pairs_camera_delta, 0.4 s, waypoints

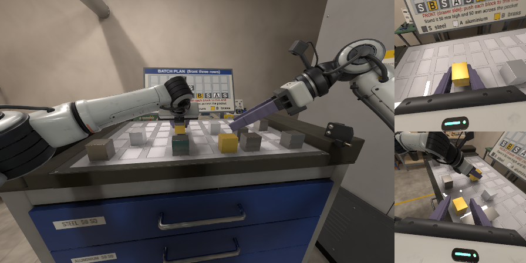R 116 -26 394, -75 43 50, 40 -30 86, 60. L -76 -29 586, -11 27 96, 99 -4 12, 42. Base. Head 2 19. Camera 448, 0 -94 -33

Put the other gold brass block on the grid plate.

R: position x=+0 y=+0 z=-2 rotation rx=+0.1 ry=+0.0 rz=+0.0 | L: position x=-14 y=-41 z=-44 rotation rx=+0.2 ry=+11.6 rz=+4.4 grip=-10 | base forward=+0 left=+0 turn_left=+0.0 | head pan=-0.1 tilt=+0.0
